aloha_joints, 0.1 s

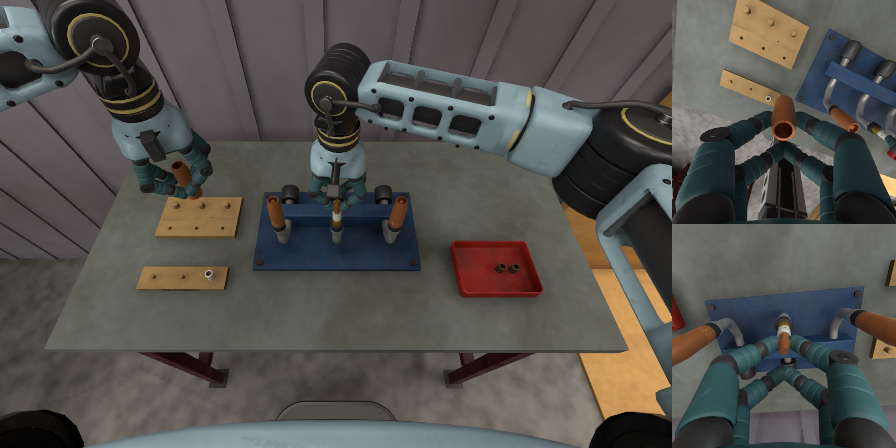R joints 84 15 -87 85 -96 90 164, 475 -1 183, 0 0 -100, 8 100 0, 5, tips 18 -10 130, 19 11 131, -19 5 128, -19 -5 128. L joints 98 59 -89 113 -84 95 -13, 438 228 264, 0 0 -100, 39 -92 0, 16, tips 18 16 129, 19 -16 130, -19 -5 126, -19 5 126. Torso joints 796. Base. Head 0 57. Camera 125 2 633, 55 0 -84, 0 -100 0
[1.702, 1.028, -1.560, 1.968, -1.459, 1.656, -0.230, 0.14, 0.018, 0.016, 0.129, 0.019, -0.016, 0.130, -0.019, -0.005, 0.126, -0.019, 0.005, 0.126, 1.462, 0.256, -1.527, 1.476, -1.677, 1.576, 2.864, 0.04, 0.018, -0.010, 0.130, 0.019, 0.011, 0.131, -0.019, 0.005, 0.128, -0.019, -0.005, 0.128, 0.796, 0.000, 0.000, 0.000, 0.003, 0.990]

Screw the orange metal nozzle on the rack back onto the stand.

[1.702, 1.028, -1.560, 1.969, -1.460, 1.656, -0.229, 0.01, 0.018, -0.012, 0.114, 0.019, 0.028, 0.097, -0.019, 0.024, 0.104, -0.019, -0.024, 0.103, 1.466, 0.251, -1.528, 1.472, -1.673, 1.578, 2.778, 0.00, 0.018, -0.007, 0.128, 0.019, 0.005, 0.128, -0.019, 0.000, 0.125, -0.019, 0.000, 0.125, 0.796, 0.000, 0.000, 0.000, 0.004, 0.990]
